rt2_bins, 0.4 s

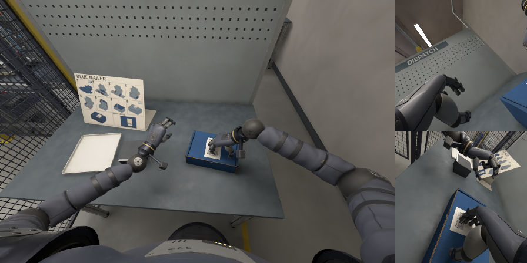R 472 -80 96, -3 -9 -100, 32 94 -10, 69, tips 15 5 124, 21 88 125, 4 88 124, -13 89 122, -27 92 108. L 558 169 152, 78 -29 -56, -52 20 -83, 45, tips 15 -17 124, 24 -77 125, 7 -76 125, -10 -40 66, -21 -39 59. Base. Head 4 51. Camera 125 5 680, 63 5 -78, 8 -100 0

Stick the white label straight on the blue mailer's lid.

0 121 128 139 128 128 128 69 128 128 128 128 128 128 128 129 128 128 128 128 128 128 128 128 128 128 128 128 128 137 128 128 128 128 128 128 128 128 128 128 128 128 128 128 128 128 128 128 128 128
